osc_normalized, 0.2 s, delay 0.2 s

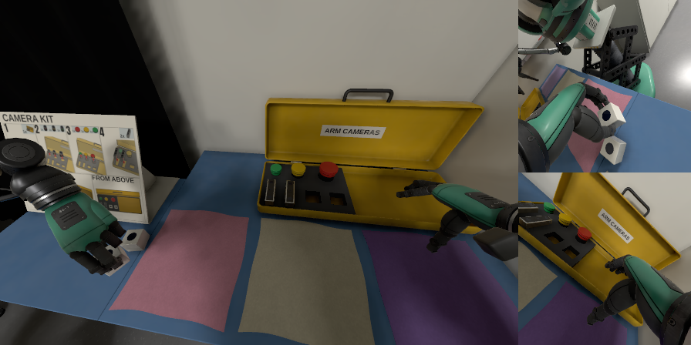R 438 -287 868, 21 5 -98, 96 15 21, 96, tips 15 -12 123, 21 106 124, 4 106 125, -13 107 122, -28 104 102. L 287 355 847, -1 0 -100, 54 84 -1, 36, tips 15 -19 124, 24 -70 125, 7 -70 125, -10 -42 57, -22 -42 51. Base. Head 8 30. Camera 191 13 1207, 72 12 -69, 14 -99 -3

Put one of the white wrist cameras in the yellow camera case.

[0.000, 0.000, 0.000, 0.000, 0.000, 0.000, -1.00, 0.000, 0.000, 0.000, 0.000, 0.000, 0.000, 0.000, 0.000, 0.000, 0.000, 0.000, 0.000, 0.000, 0.000, 0.000, 0.087, -0.178, 0.040, 0.006, 0.001, 0.054, 0.54, 0.000, 0.000, 0.000, 0.000, 0.000, 0.000, 0.000, 0.000, 0.000, 0.000, 0.000, 0.000, 0.000, 0.000, 0.000, 0.000, 0.000, 0.000, 0.000, 0.000]
